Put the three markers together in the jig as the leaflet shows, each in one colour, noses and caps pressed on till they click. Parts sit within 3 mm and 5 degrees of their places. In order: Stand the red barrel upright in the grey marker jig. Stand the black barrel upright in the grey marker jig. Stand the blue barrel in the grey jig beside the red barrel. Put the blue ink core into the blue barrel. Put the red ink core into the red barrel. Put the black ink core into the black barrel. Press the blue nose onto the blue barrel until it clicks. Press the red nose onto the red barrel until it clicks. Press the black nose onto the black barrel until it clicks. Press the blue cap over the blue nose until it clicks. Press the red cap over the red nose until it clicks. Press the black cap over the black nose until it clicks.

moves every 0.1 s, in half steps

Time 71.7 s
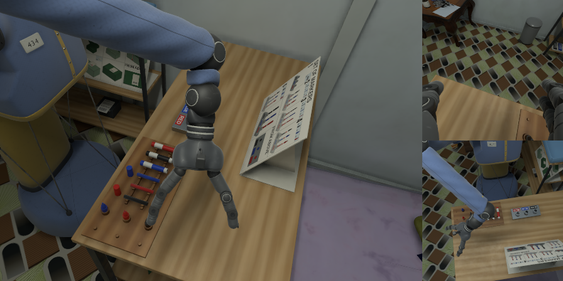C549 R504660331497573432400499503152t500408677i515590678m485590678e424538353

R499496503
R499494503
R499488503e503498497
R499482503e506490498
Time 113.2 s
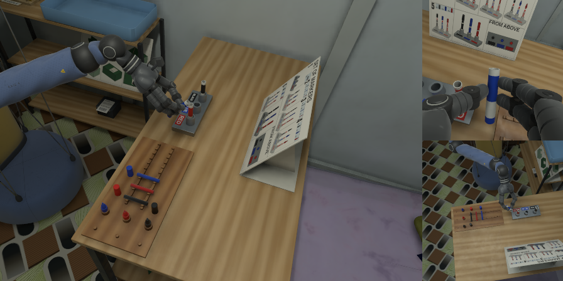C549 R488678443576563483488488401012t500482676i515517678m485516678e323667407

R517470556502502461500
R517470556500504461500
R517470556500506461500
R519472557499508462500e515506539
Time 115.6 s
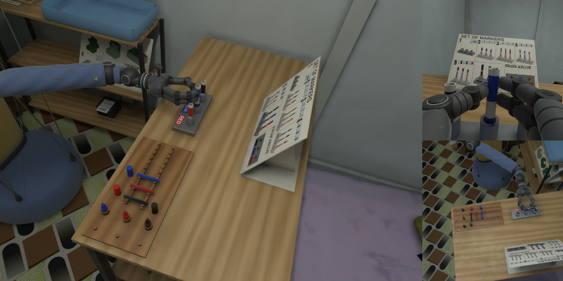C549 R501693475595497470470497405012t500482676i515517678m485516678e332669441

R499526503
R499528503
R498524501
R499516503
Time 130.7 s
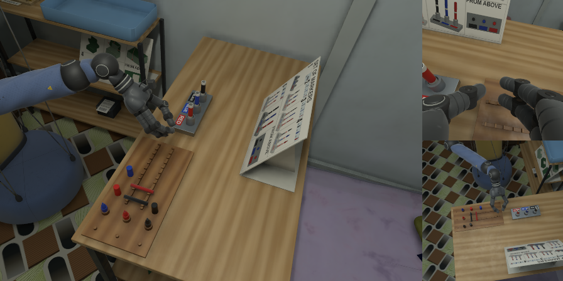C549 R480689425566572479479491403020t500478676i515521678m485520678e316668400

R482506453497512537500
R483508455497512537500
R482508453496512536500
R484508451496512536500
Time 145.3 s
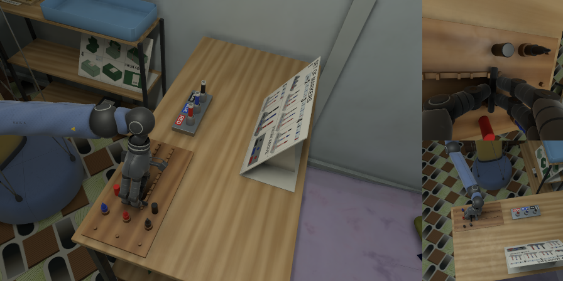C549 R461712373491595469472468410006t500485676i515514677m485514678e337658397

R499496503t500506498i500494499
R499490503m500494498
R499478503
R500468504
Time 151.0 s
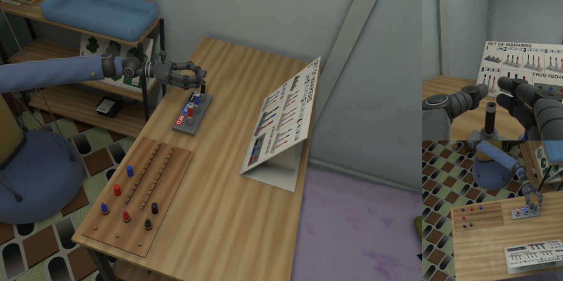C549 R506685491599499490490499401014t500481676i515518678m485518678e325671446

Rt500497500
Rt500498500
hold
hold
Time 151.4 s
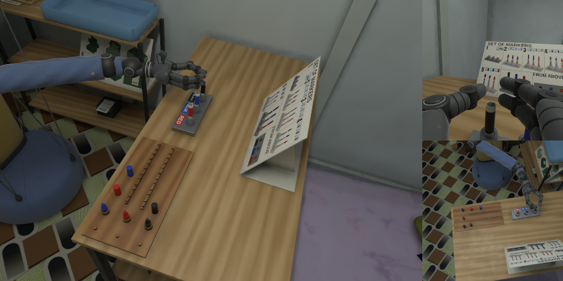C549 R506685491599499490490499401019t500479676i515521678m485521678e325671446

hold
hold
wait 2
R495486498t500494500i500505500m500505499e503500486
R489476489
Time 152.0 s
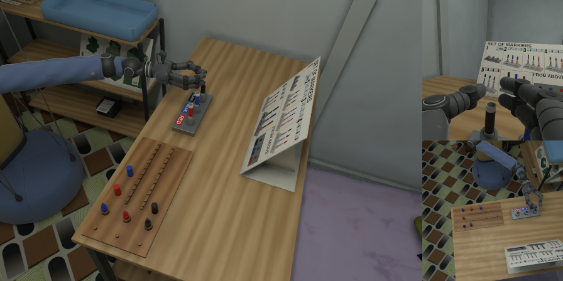C549 R505684490599498490490499401021t500478676i515521678m485521678e325671445

R479476467501506502500m500505500
R466484444502514506500
R453492426503520507500e460514490
R445496416504522509500e456514491
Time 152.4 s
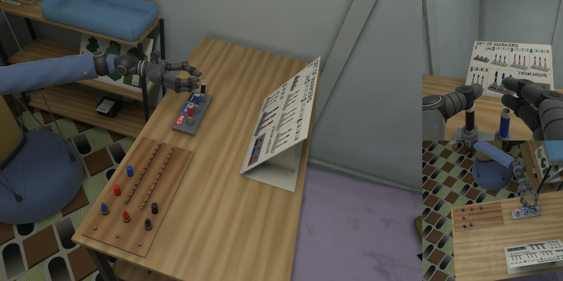C549 R499681479598503482482500402030t500473676i515525678m485526678e319674441

R445500410504526509500e457512499
R445502410504528511500e462510508
R445504410505528513500e466508513
R444502408507528512500e469508514
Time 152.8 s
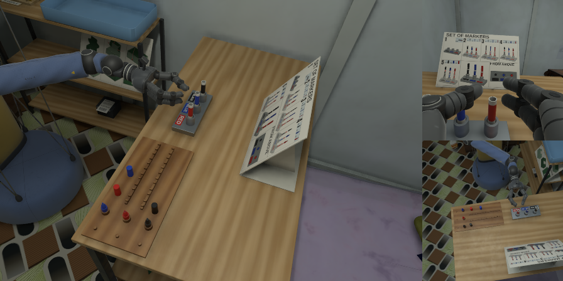C549 R487682459593512465465501406030t500473676i515526678m485526678e309676441

R443502406507528512500e471508509
R444502408507524512500e474506504
R444504408507520512500e470506494
R443502406509518514500e468506484
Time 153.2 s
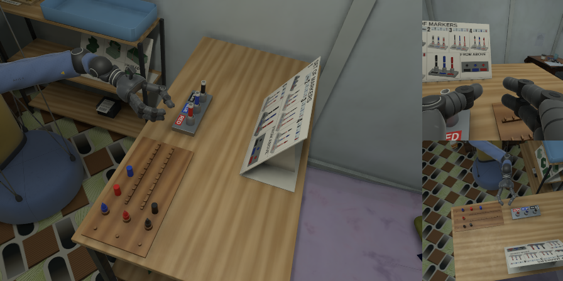C549 R475683438584522451450501414030t500473676i515526678m485526678e302678440

R443502406509512514500e465506468
R445502405509506514500e457504454
R445502405507502512500e450502440
R443500406507498512500e444498425
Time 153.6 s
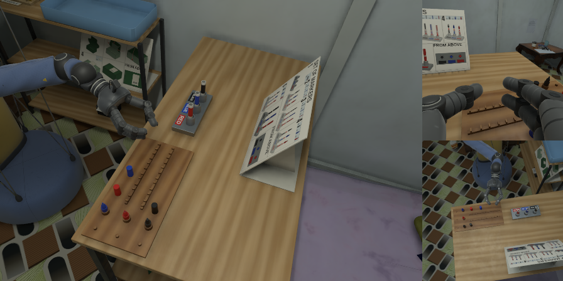C549 R463684418579534449445502416030t500473676i515526678m485526678e292679430

R443500406508492514500e436494409
R443500406508488514500e427488397
R443502404507486512500e419480387
R443502404506484511500e413470381
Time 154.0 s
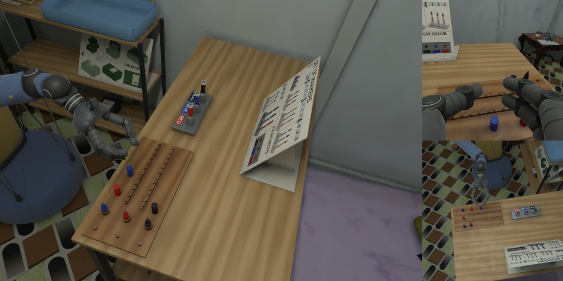C549 R451686397579545457452502412030t500473676i515526678m485526678e276677410

R445500405504480511500
R445504405504480511500
R445512405504480511500e420452400
R451520409504482509500e433450408
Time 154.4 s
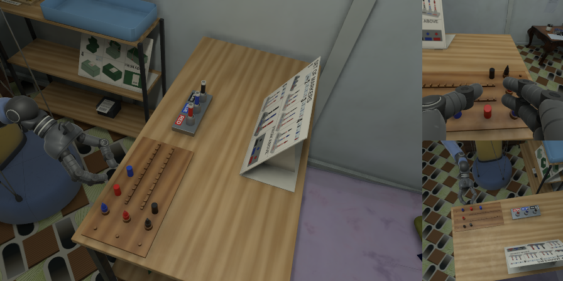C549 R439688376579552469463501407031t500473676i515526678m485526678e259668387

R468530431503486507500
R483540455502490506500
R497536480
R502524493
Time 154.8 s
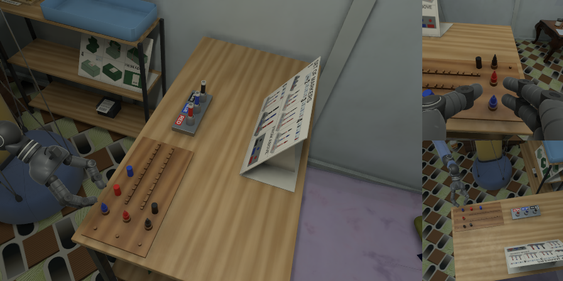C549 R435695365579556475470501405031t500473676i515526678m485526678e253663378

R503510501
hold
hold
R503522501
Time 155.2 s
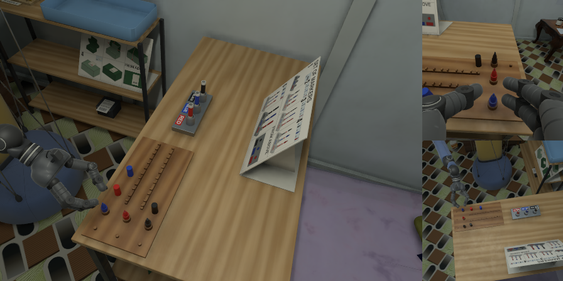C549 R435697364579556476470501405031t500473676i515526678m485526678e253663379

R506546500498500501500e508504505
R508548499e511506507
R508536499t500503500i500496500m500496500e509506507
R505526502t500504500i500495500m500495500e508504505
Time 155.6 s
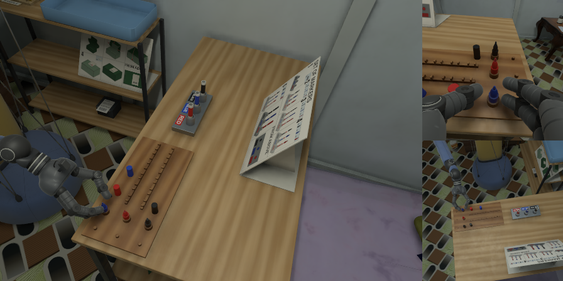C549 R437708364579556475470500405028t500474676i515524678m485524678e255665381

R503516501t500504500m500495500
R501506502t500504500i500495500m500495500
R499504503t500504500i500495500m500495500
Rt500504500i500495500m500495500
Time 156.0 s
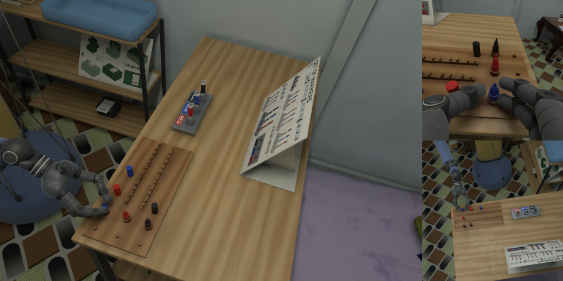C549 R438710364579556475470500405017t500479676i515518678m485519678e256665381

Rt500504500i500495500m500499500
Rt500504500i500495500
Rt500504500i500495500m500501499
Rt500504500i500495500
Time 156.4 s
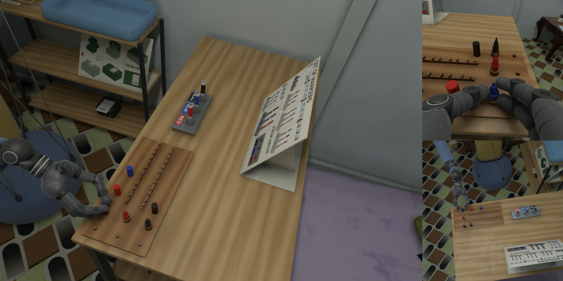C549 R437710364579556475470500405011t500483676i515513678m485519678e256665381

Rt500501501i500498500
Rt500502499i500498499m500496499
Rt500505497i500496497m500493498
Rt500509496i500493497m500492498
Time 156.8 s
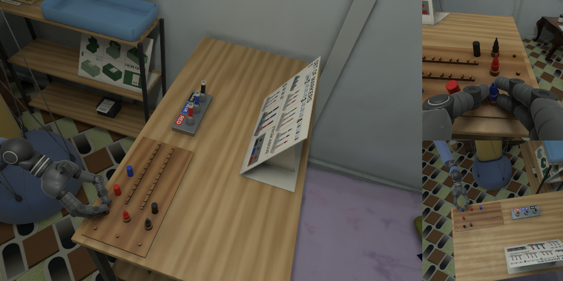C549 R437710364579556475470500405008t500484676i515512677m485518677e256665381

hold
Rt500507497i500495498
hold
hold
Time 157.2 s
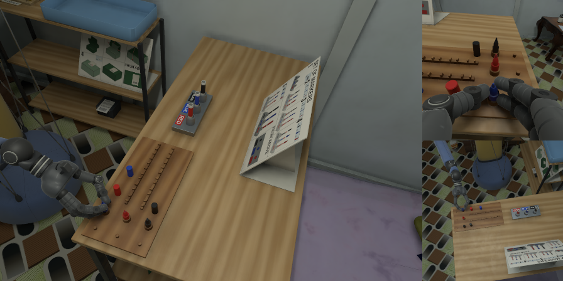C549 R437710364579556475470500405007t500485676i515511677m485518678e256665381

R501492502
R501486502
R498476501
R499468503
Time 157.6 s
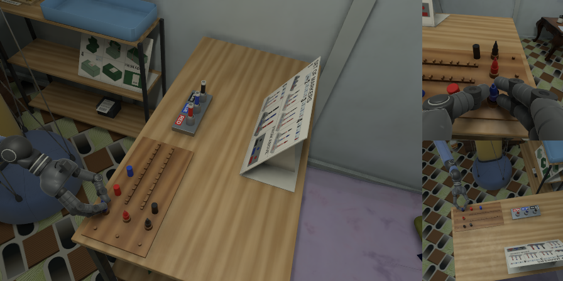C549 R437707364579556475470500405007t500485676i515511677m485518678e256665381

R503456507
R508446516e509496490
R521444539e525504499
R537448563e544514515
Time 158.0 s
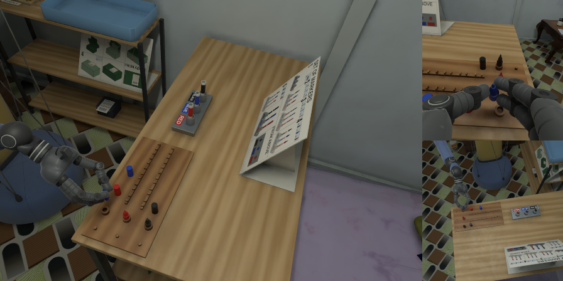C549 R441696369579556475470500405007t500485676i515511677m485518678e258665380

R547458580501500502500t500507497m500493498e558520529
R551466585i500496499m500494498e562520534
R553474591501498502500e565520536
R553476591e567518535
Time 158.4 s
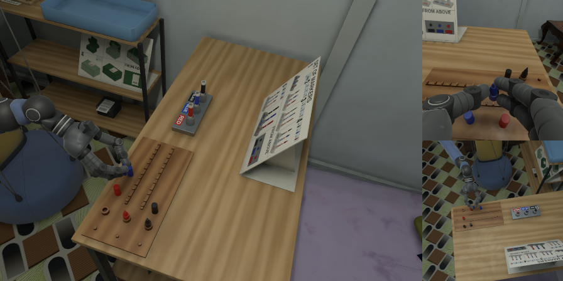C549 R452690388578557476471500404007t500485676i515511677m485517678e271669387

R553478589e568514534
R552478592500498500500e570510533
R552478592501498502500e572508533
R554478591501498502500e577506533
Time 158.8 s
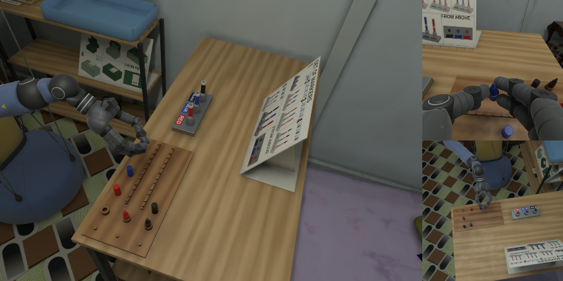C549 R464686407578558477472500404007t500485676i515511677m485517678e286672394

R554478591501498502500e578502532
R553478591501498502500e578498532
R553478591501498502500e579496534
R551478590499498503500e580494536
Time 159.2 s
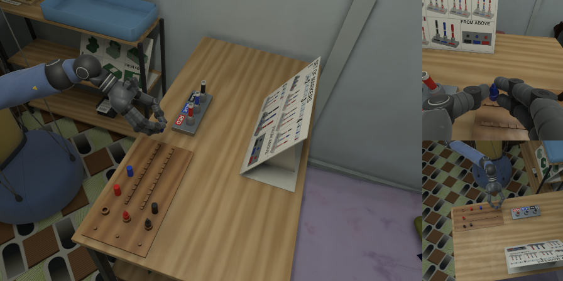C549 R476682426578559479473500404007t500485676i515511677m485517678e303671401

R552476592501498502500e581492538
R553478591501498502500e581488538
R553478591501498502500e582486542
R553476591501498502500e579484545
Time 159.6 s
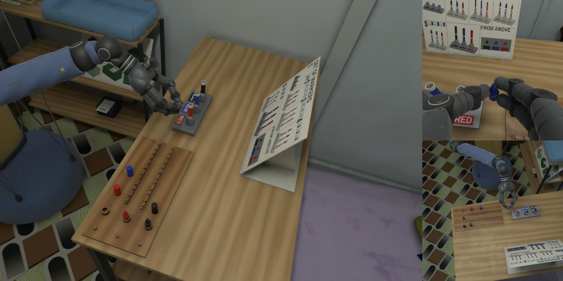C549 R487678445577560480474500403007t500485676i515511677m485517678e321669409

R552478592501498502500m500493498e577482550
R552478592501498502500e575478553
R552480594e572478556
R553484589501498502500e567476560
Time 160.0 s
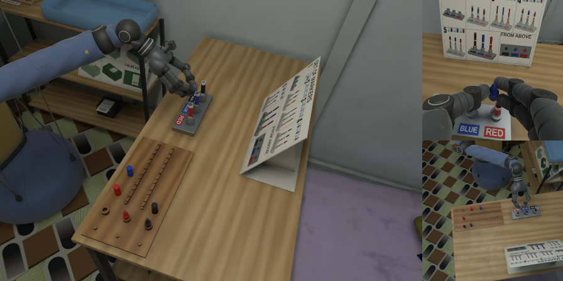C549 R499674464577561481475500403007t500485676i515511677m485517678e338664419

R544492577e553482557
R533500558e535486547
R515510535
R506512515
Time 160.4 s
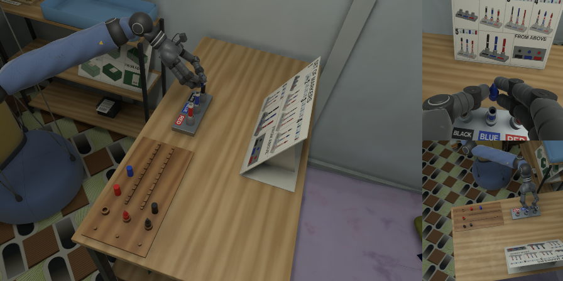C549 R505676474576562481476500403007t500485676i515511677m485517678e347660428

R500510504
hold
hold
hold
R490504502504500499500
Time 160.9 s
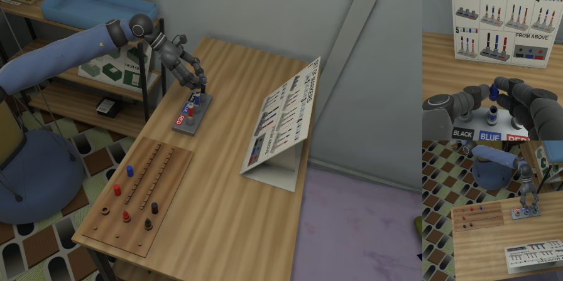C549 R505677474577562481476501403007t500485676i515511677m485517678e346661429

R481512501507500495500
R479516501507500495500
R485516501505498496500
R492516501
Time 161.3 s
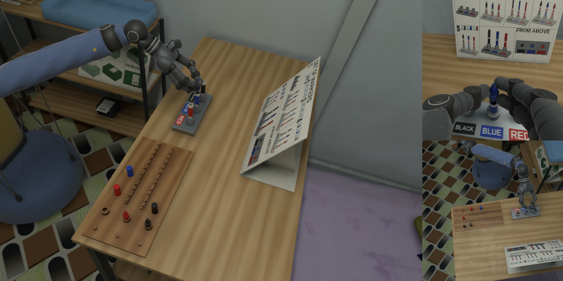C549 R502681474578561485477506403007t500485676i515511677m485517678e339665430

R496516501
R499512503
R499514503
R499514503e500500500
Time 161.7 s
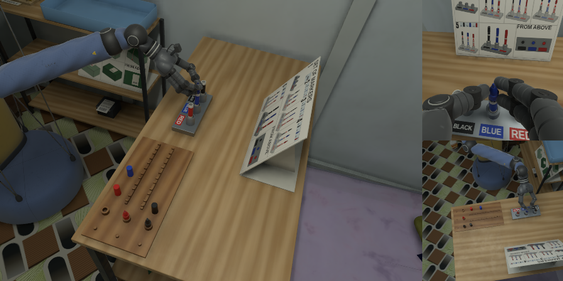C549 R502684474578560485477506403007t500485676i515511677m485517678e337666431

R499516503
R499514503
R497512503
Rt500508497m500492497
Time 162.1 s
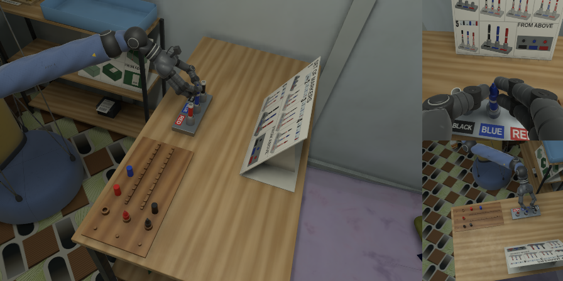C549 R502686474579560485477506403007t500485676i515511677m485517678e337666431

Rt500509496i500495498m500491496
Rt500511496i500494498m500490496
hold
Rt500510496
R498502501
R499494503
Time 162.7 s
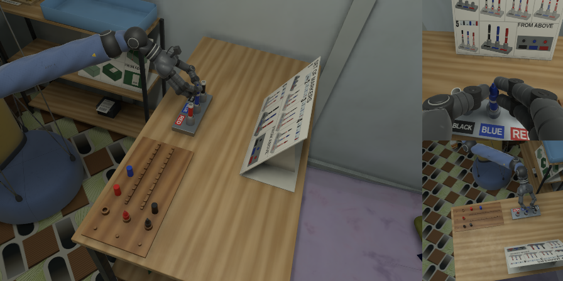C549 R502686474579560485477506403006t500485675i515511677m485517677e337666431

R501486502
R499478503t500508497i500495498m500492497
Rt500507498i500497499m500493498
R497490503
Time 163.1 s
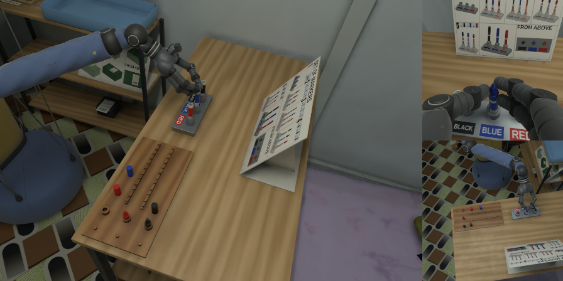C549 R502683474578560485477506403007t500485676i515511677m485517677e337665431

hold
hold
hold
R499506503
R499512503t500505498i500497499m500494498
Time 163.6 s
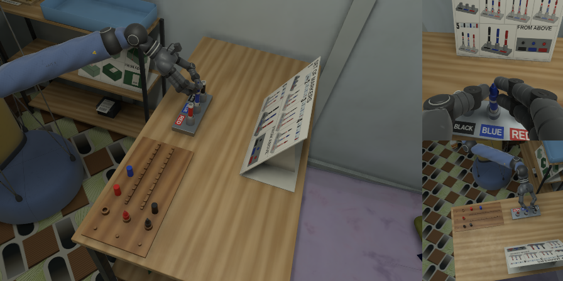C549 R502684474578560485477506403007t500485676i515511678m485517677e337665431

R499510503t500502499i500499499m500498499
R499504503t500499500i500501500m500501500
Rt500498500i500502500m500502500e505498496
Rt500497500i500503500m500503500
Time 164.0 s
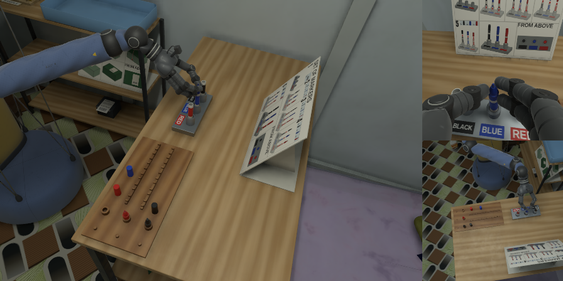C549 R502685475578560485477506403010t500483676i515512678m485519678e337666431

Rt500496500i500505500m500504500
Rt500491500i500512500m500509500
Rt500492500m500506500
Rt500494500m500503500
